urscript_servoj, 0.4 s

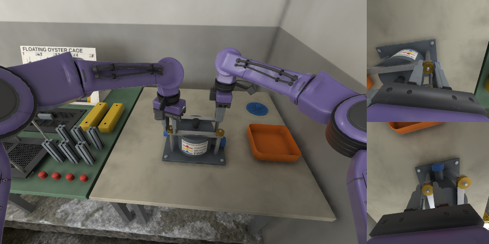R joints 117 16 59 59 -24 -102 -18, 622 -132 143, 0 0 -100, -100 10 0, 27. L joints 133 5 43 76 -10 -86 44, 551 50 142, 0 0 -100, 38 92 0, 27. Torso joints 614. Base. Camera 132 1 556, 74 1 -67, 1 -100 0
servoj([2.0358, 0.2734, 1.0215, 1.0242, -0.4205, -1.7882, -0.3190]) # right
rq_move(182) # right
servoj([2.3205, 0.0942, 0.7461, 1.3204, -0.1769, -1.4924, 0.7681]) # left
rq_move(182) # left
set_torso([0.614])
set_base([0.000, 0.000, 0.0000])

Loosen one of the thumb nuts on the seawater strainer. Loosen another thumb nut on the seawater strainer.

servoj([1.9140, 0.3205, 1.2640, 1.0141, -0.5708, -1.9289, -1.3600]) # right
rq_move(255) # right
servoj([2.4422, -0.0816, 0.4919, 1.3134, 0.1284, -1.3951, 1.7011]) # left
rq_move(255) # left
